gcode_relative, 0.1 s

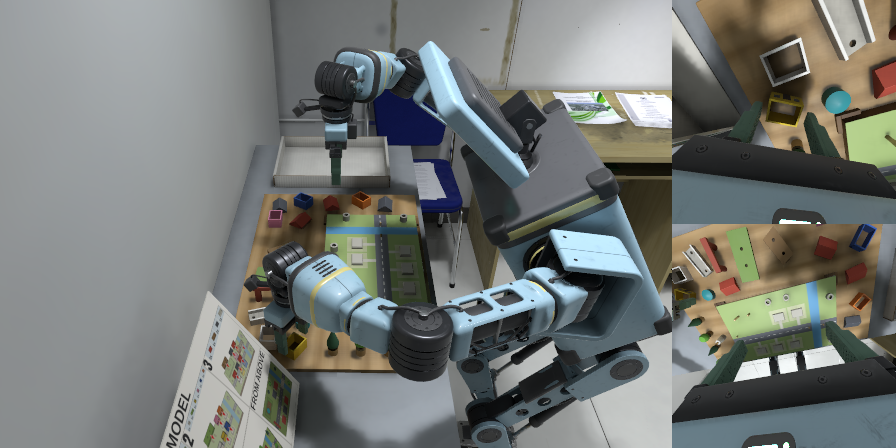R 514 -97 291, 0 0 -100, 0 -100 0, 110. L 600 215 51, 0 0 -100, -54 -84 0, 59. Base. Camera 473 1008 952, 3 -80 -60, -100 -3 -1

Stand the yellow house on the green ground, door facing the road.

T2 G91 G1 X0.0 Y0.0 Z-4.7
